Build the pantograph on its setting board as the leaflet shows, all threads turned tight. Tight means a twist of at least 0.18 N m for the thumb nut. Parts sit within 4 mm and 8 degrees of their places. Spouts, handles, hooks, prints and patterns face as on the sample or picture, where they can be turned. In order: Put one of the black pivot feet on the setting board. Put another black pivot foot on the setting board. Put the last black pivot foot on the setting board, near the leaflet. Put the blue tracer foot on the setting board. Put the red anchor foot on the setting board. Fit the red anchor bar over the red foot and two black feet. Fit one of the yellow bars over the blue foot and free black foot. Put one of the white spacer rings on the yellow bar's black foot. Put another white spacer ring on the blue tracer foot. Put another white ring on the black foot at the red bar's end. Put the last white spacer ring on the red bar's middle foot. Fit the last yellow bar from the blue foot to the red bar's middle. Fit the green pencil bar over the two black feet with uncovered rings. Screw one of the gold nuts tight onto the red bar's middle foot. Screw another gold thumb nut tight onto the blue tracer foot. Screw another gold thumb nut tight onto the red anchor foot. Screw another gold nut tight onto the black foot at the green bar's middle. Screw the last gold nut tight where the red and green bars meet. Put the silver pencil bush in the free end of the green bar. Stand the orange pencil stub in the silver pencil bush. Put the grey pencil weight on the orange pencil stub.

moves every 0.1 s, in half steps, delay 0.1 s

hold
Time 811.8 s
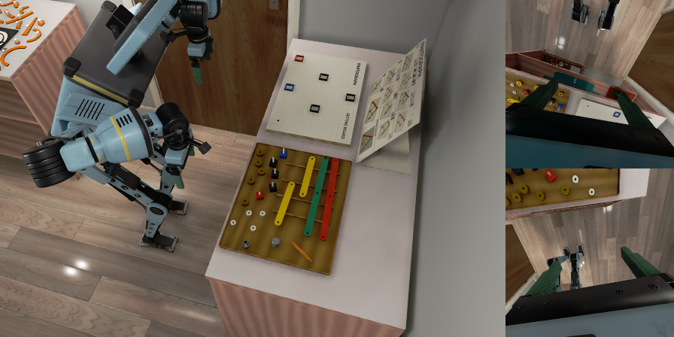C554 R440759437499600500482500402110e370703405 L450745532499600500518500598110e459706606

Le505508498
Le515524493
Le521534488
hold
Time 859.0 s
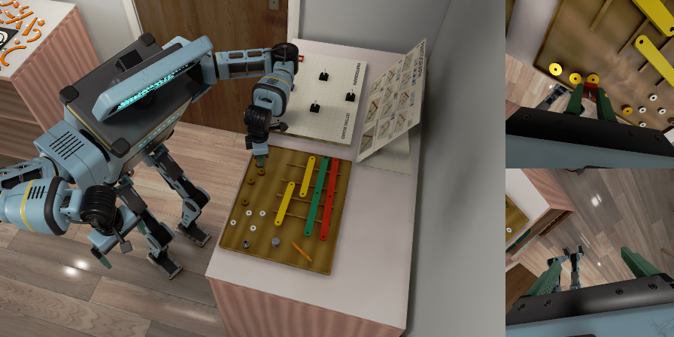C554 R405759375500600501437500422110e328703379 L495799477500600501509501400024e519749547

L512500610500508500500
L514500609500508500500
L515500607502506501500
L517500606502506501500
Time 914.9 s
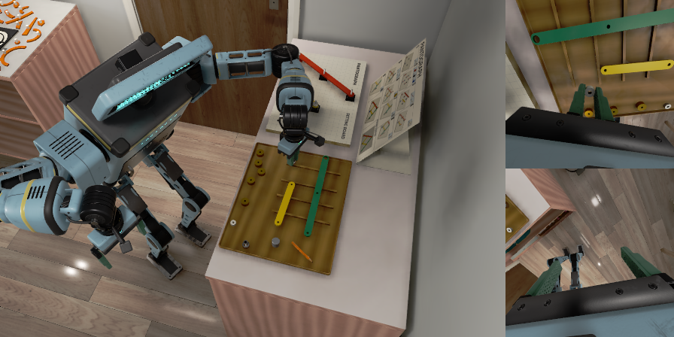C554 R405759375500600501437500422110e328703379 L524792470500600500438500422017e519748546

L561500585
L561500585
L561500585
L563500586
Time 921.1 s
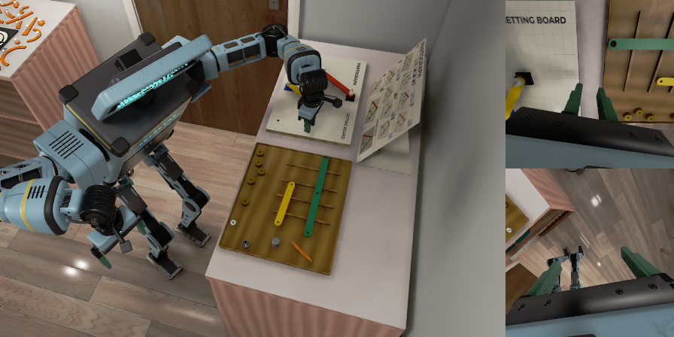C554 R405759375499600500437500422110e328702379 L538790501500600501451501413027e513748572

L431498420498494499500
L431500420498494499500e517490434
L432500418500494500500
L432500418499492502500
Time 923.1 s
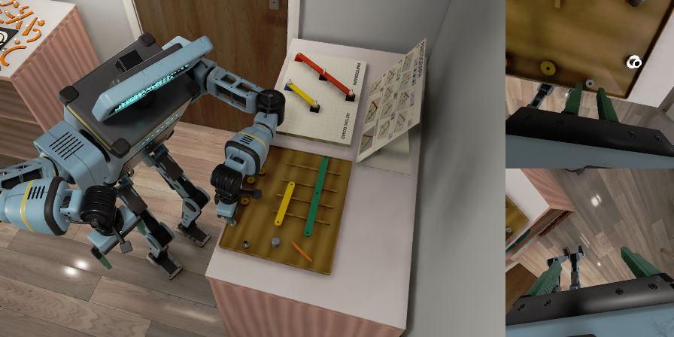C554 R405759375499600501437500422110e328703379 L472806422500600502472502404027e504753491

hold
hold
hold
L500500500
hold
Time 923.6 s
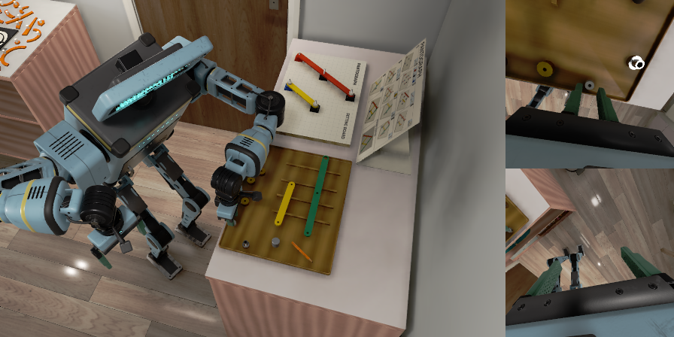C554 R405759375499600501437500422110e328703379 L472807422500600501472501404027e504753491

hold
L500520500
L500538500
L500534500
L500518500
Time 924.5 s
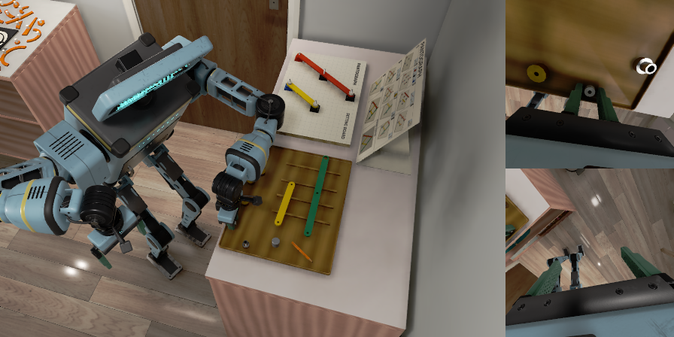C554 R405759375499600501437500422110e328703379 L472814422500600501472501404027e504757491

L500500500500500500500
hold
hold
L500500500500500500496
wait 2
L500472500500500500504
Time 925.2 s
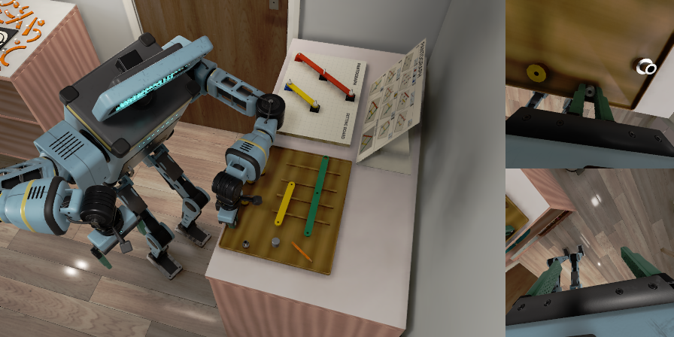C554 R405759375499600501437500422110e328703379 L472814422500600501473501404017e504757492

L503442503
L511422523
L524418545
L539434569
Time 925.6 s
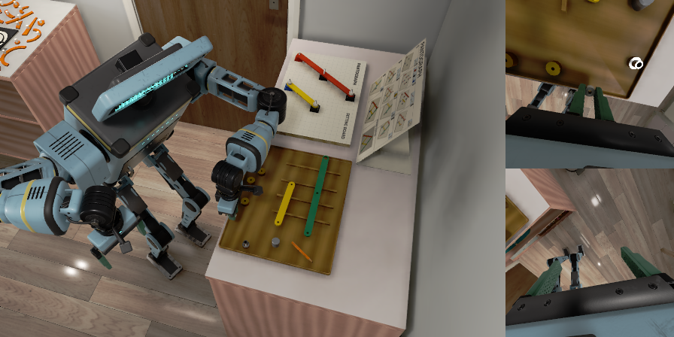C554 R405759375499600501437500422110e328703379 L474801425500600501473501404017e506752493

L548458585
L551478595e542488596
L553488595e536494600
L553494595e530498606
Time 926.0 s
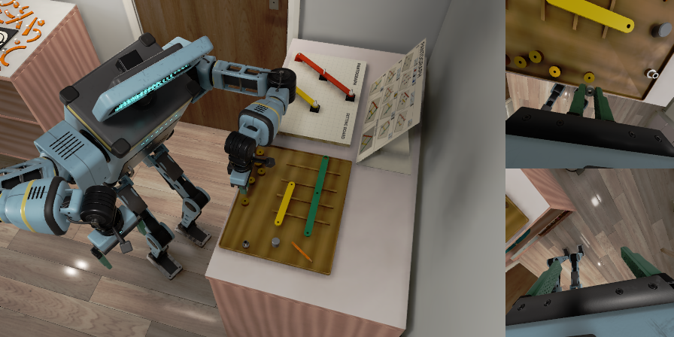C554 R405759375499600501437500422110e328703379 L484792444500600500473500404017e515747511

L553498595
L554502598
L554502598
L553500595
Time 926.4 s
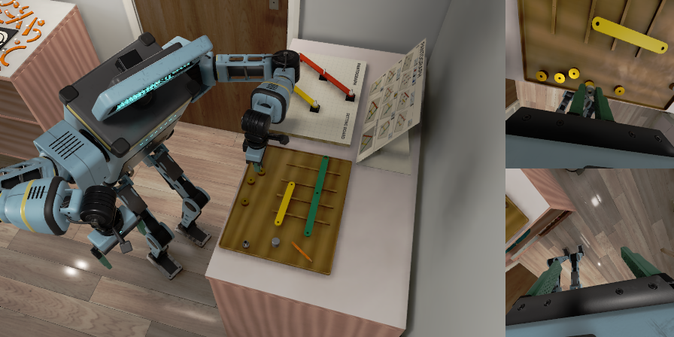C554 R405759375500600501437500422110e328703379 L495792465500600500473500404017e520747534

L551500595
L553500595
L555500596e474498608
L553500595
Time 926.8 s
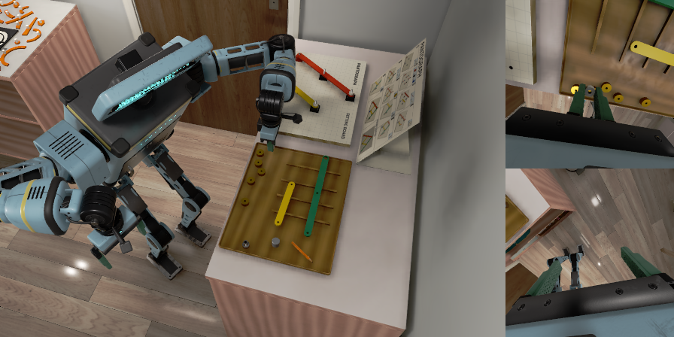C554 R405759375500600501437500422110e328703379 L507792487500600500473500404017e518749559

L553500595
L553500595
L553500595
L554500598
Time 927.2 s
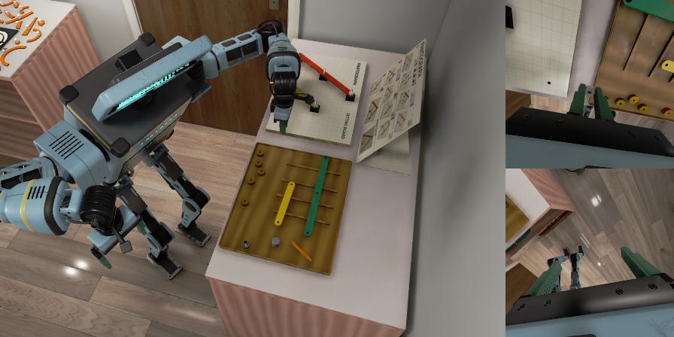C554 R405759375500600501437500422110e328703379 L518792508499600500473500404017e509749580

L554500598
L553500595
L553500595
L553500595
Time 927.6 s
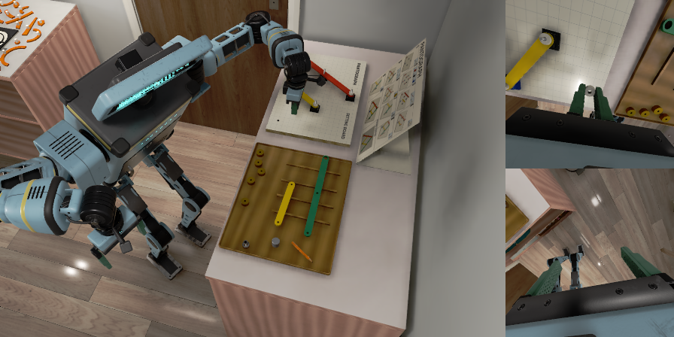C554 R405759375500600501437500422110e328703379 L530792529499600500473500404017e498749596

L553500595
L555500596
L553500595e475502523
L553500595e481504517
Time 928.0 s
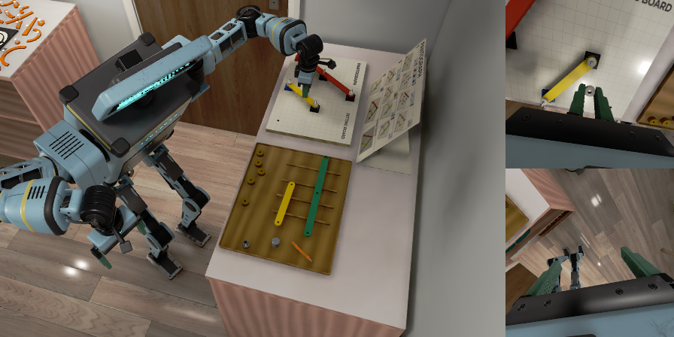C554 R405759375500600501437500422110e328703379 L541792550499600500473500404017e489749604

L553500595e487504512
L554502598
L553504595
L553508595
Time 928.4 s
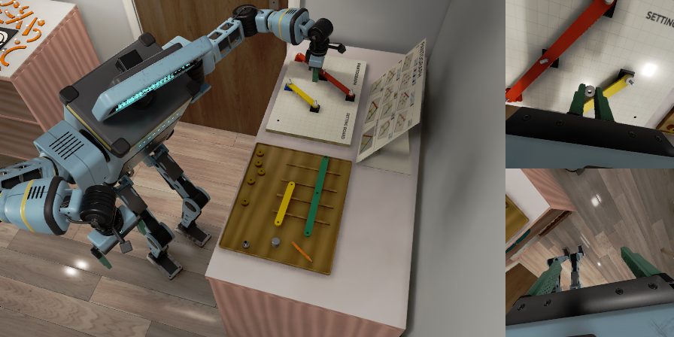C554 R405759375500600501437500422110e328703379 L553792571499600500473499404017e486749607

L551512590
L540516567
L528518546
L515514524
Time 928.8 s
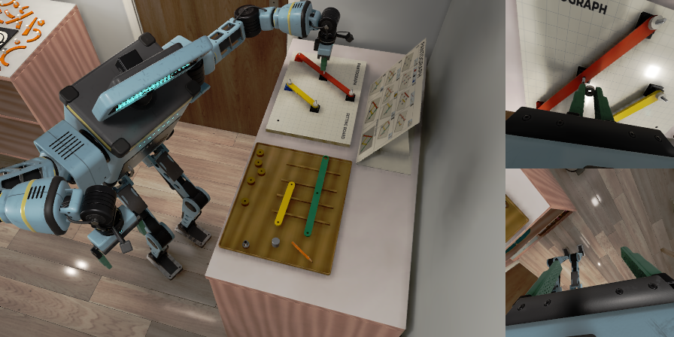C554 R405759375499600501437500422110e328703379 L562795589499600500473499404017e488749605

L506510508
hold
L501502498
hold
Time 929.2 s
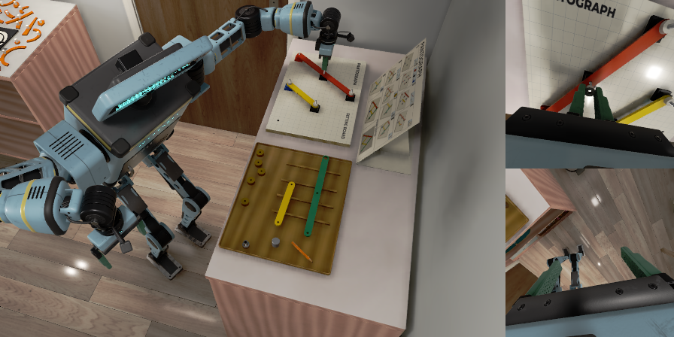C554 R405759375499600501437500422110e328703379 L563797591499600500473500404017e488749605

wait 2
L501502498
L501506498
L500508500
L500510500
L500516500
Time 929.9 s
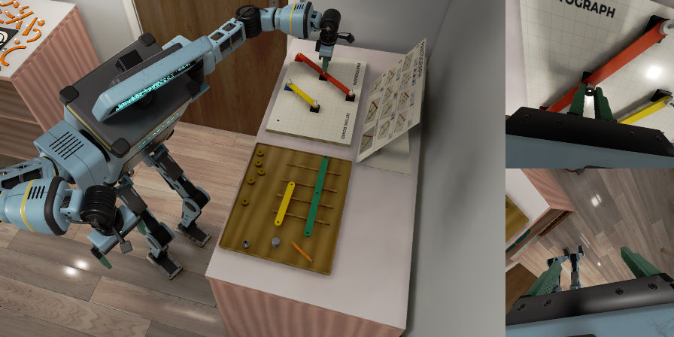C554 R405759375499600501437500422110e328703379 L563798591499600500473500404017e488749605

L500520500
L500520500
L500518500
L500514500
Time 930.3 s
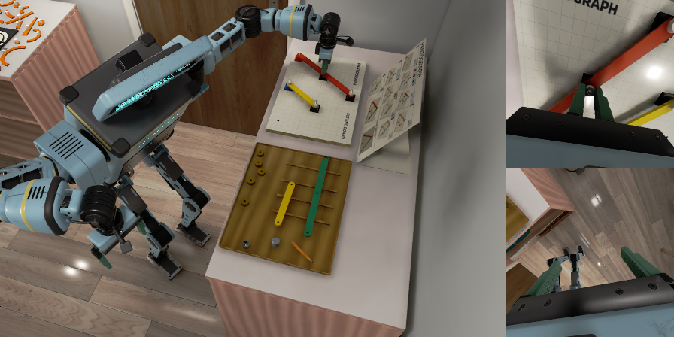C554 R405759375499600501437500422110e328703379 L563802591499600500473500404017e488749605

L500508500
hold
hold
L500500500500500500510
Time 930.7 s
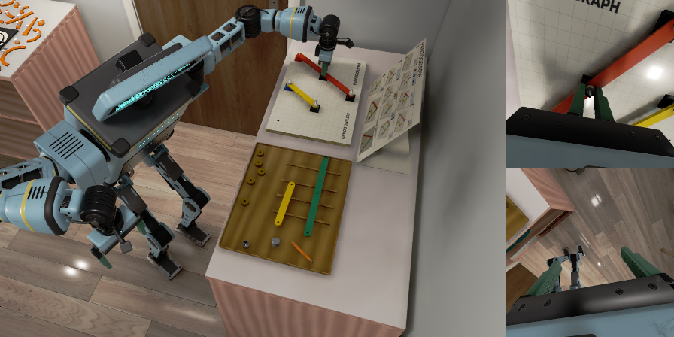C554 R405759375499600501437500422110e328703379 L563804591499600500473500404017e488749605

hold
hold
hold
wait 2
L500472500
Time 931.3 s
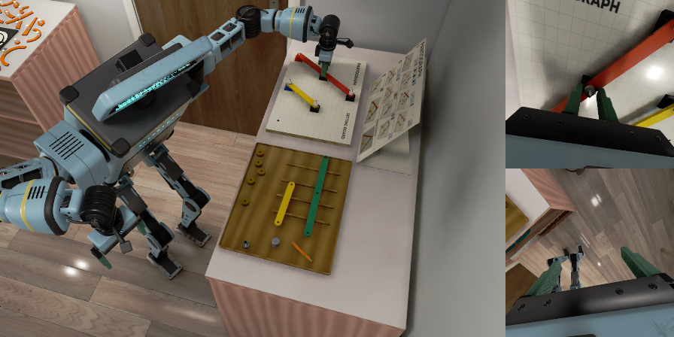C554 R405759375499600501437500422110e328703379 L563804591499600500473500404027e488749605

L499446496500502500500
L491442467500512500500
L479452435500522500500
L471468413500528500500
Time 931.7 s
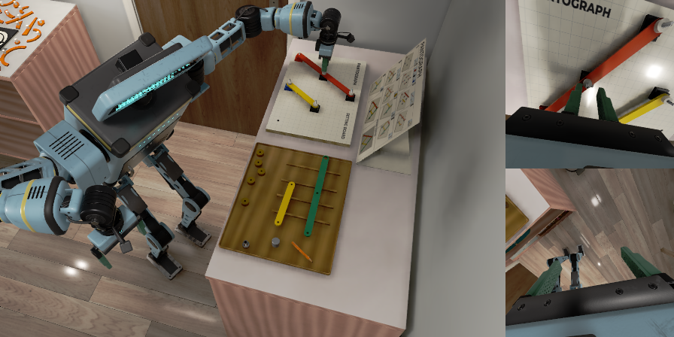C554 R405759375499600501437500422110e328703379 L563795588499600500469500405027e488749605

L469484404500528500500
L468494399499530502500
L466498399499530502503
L467500397500530500500
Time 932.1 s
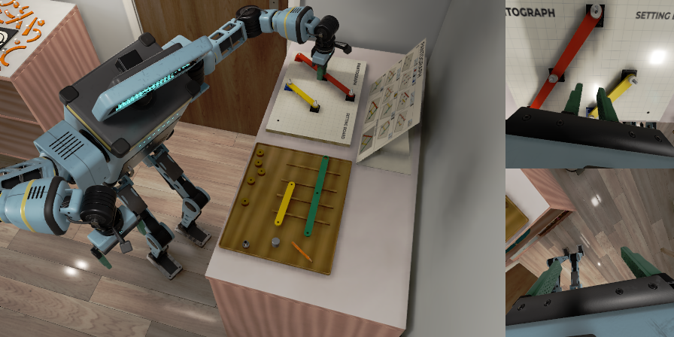C554 R405759375499600501437500422110e328703379 L556790568500600500450500414027e490749604

L467500397500530500500
L466500399499530502500
L466500399499530502500e534500463
Re499494502 L467500397500530500500e536496458
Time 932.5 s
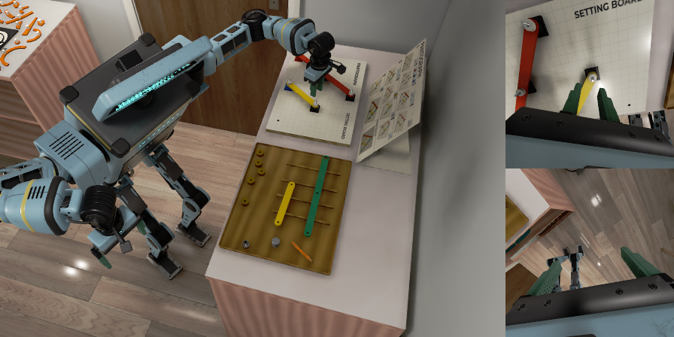C554 R405759375499600501437500422110e328703379 L549790545499600501431500428030e496750598

L467500397498530499500e540496453
L468500399499530502500e539502450
L466500399499530502500e542496441
L467500397500530500500e541496432
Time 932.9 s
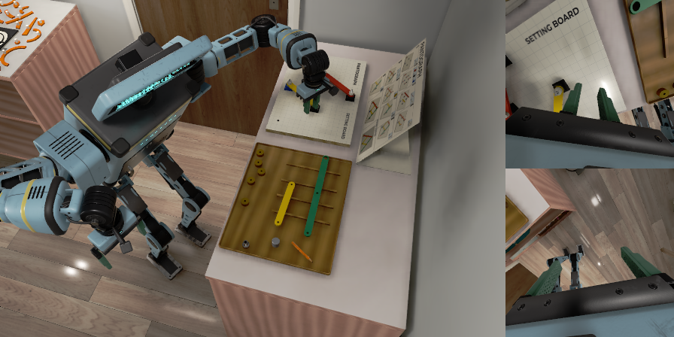C554 R405759375499600501437500422110e328702380 L542790523499600501416500445030e504749588

L469498397498530499503
L466500399500530500500
L466502399500530500500
L468500399500530500500
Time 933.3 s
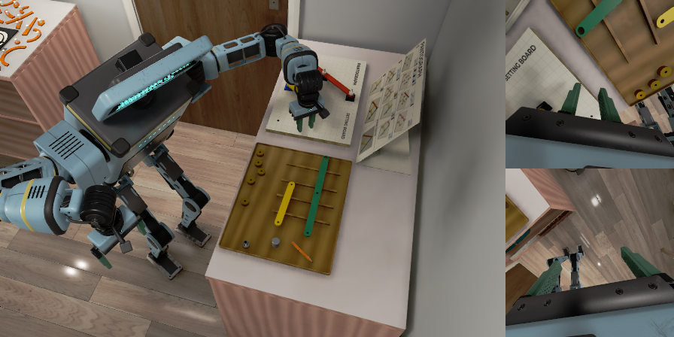C554 R405759375499600501437500422110e328702380 L535790500499600501406500466033e513749572

L468500399498530499500
L466500399498530499500
L466500399499528502500e513494409
L467502397499530502500e508492401
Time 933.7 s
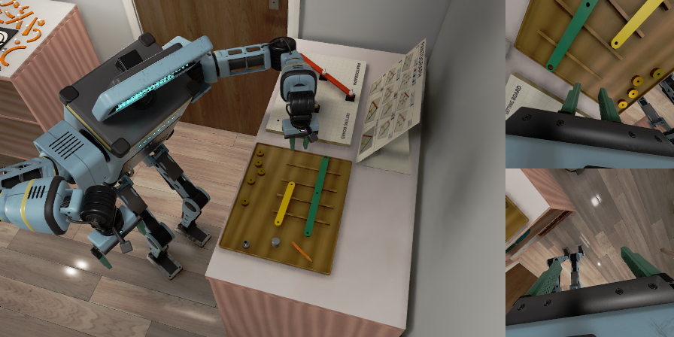C554 R405759375499600501437500422110e328702380 L528790478500600501401500488033e519749553

L469504397500530500500e501498401
L468514399500530500500e495502407
L469524404498530499503
L470538411498530499500
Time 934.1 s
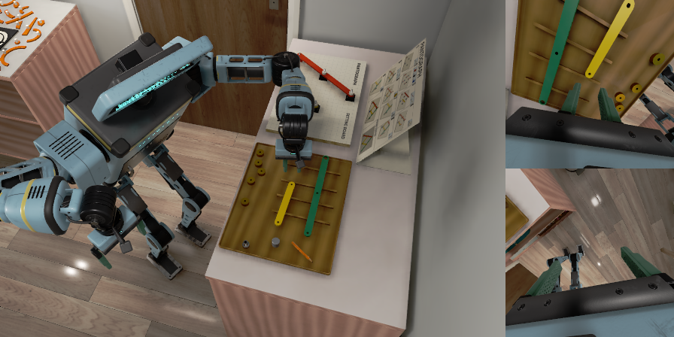C554 R405759375499600501437500422110e328702380 L521792456499600501401499510033e519748531

L476552425498526499500
L483554452500522500500
L493544478500516500500
L498526493498508499500
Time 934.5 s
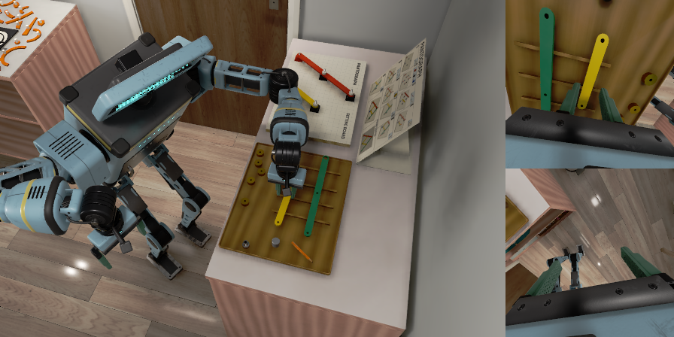C554 R405759375499600501437500422110e328702380 L516802440499600501405499530036e516753516

L501512498
hold
hold
hold
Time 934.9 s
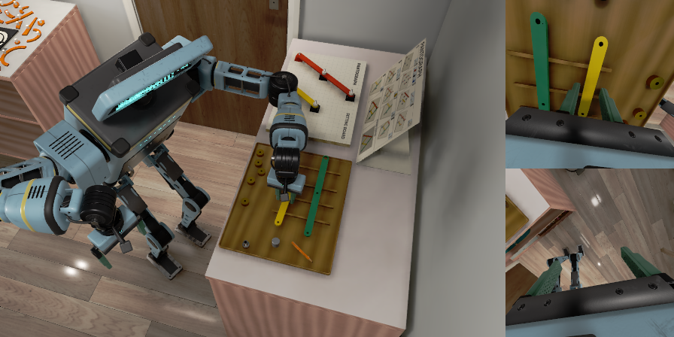C554 R405759375499600501437500422110e328702380 L515805439500600501406499534036e516754515

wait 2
L499520502
L499538502
L499536502
L500518500500502500500
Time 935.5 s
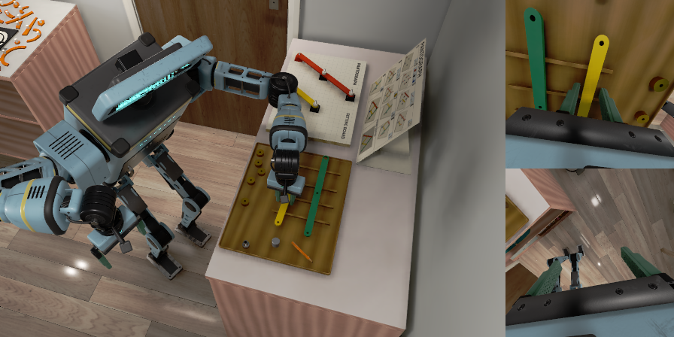C554 R405759375499600501437500422110e328702380 L515809439500600501406499534036e516756516

L500508500
hold
hold
L500500500500500500482
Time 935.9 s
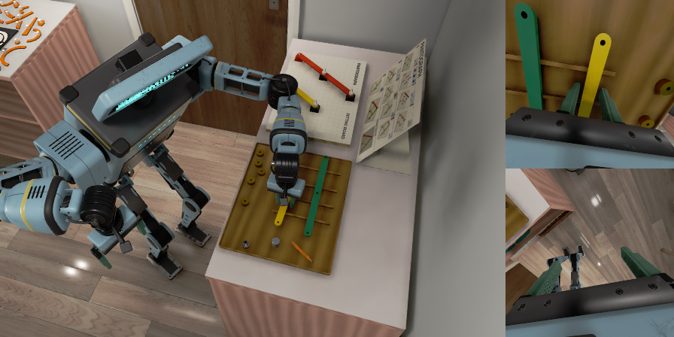C554 R405759375499600501437500422110e328702380 L515812439500600501406499534036e516758516

hold
hold
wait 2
L500498500500500500495
hold
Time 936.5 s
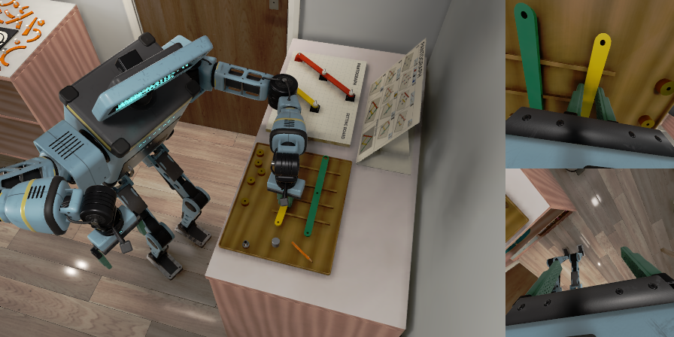C554 R405759375499600501437500422110e328702380 L515812439500600501406499534022e516758516

hold
hold
L500474500500500500504
L501446504500502500500
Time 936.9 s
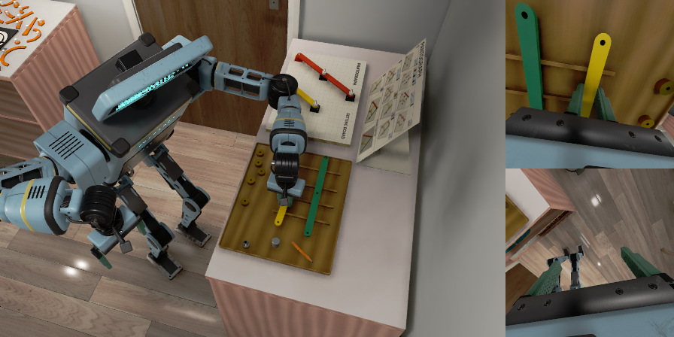C554 R405759375499600501437500422110e328702380 L515811439500600501406499534022e516758516

L506428525500508500500
L512428551500514500500
L517442576500516500500
L520464592502516501500
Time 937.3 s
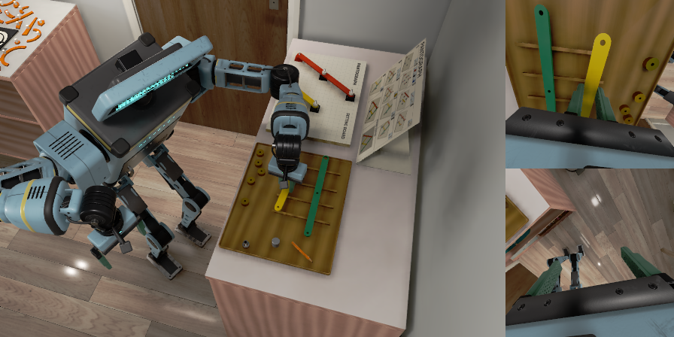C554 R405759375499600501437500422110e328702380 L517796447500600500409500541022e518751521

L522480599502516501500
L521490603500516500500e504496601
L522496604500516500500e497496603
L523498602502518501500e491500597
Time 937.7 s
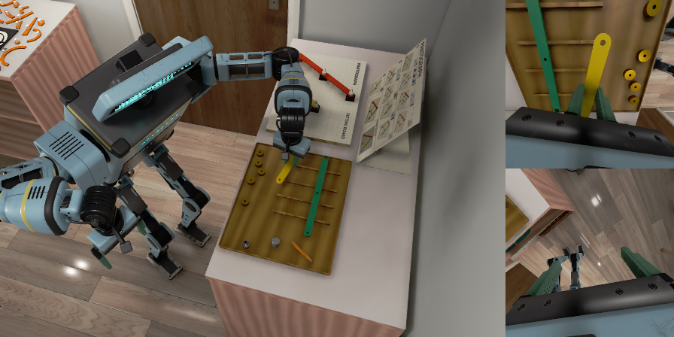C554 R405759375499600501437500422110e328703380 L521792469500600500415500552022e520749542

L523500602502518501500e484500598
L521502603502516501500
L522498604500516500500
L522500604500516500500
